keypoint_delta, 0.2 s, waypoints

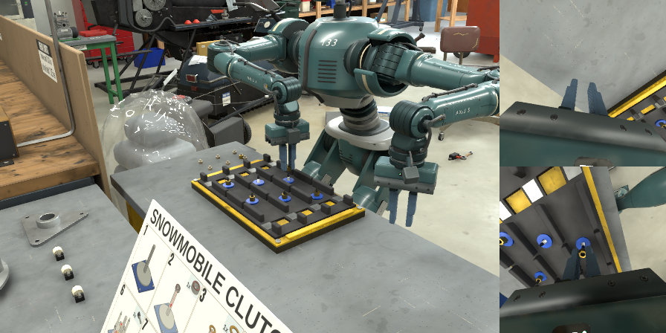R 80 506 1155, 0 100 0, 93 0 37, 12. L 283 482 810, -1 100 -1, -89 0 45, 21. Base. Camera 585, -2 40 92, 100 5 0

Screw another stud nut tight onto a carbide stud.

R500507500512501505489501497 L500500500 B500500500
